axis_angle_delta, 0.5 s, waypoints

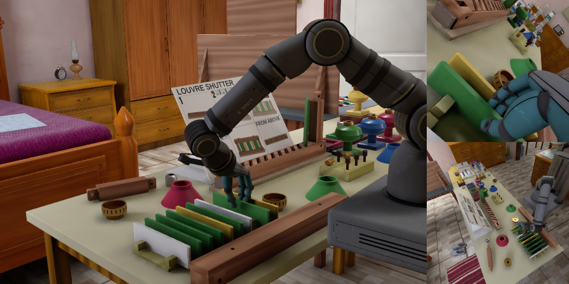R 416 165 53, -1 -8 -100, -7 -99 9, 13, tips 13 26 104, 20 53 105, 5 52 105. Base. Camera -262 1007 479, 64 -72 -25, -75 -66 -3

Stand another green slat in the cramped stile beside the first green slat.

position: 0.0 0.0 0.0; rotation: 0.93 -0.37 0.07 0.1; gripper: 0.1; thumb: 0.0 0.6 0.0; index: 0.0 -0.9 0.0; middle: 0.0 -0.8 0.0
base: 0.0 0.0 0.0
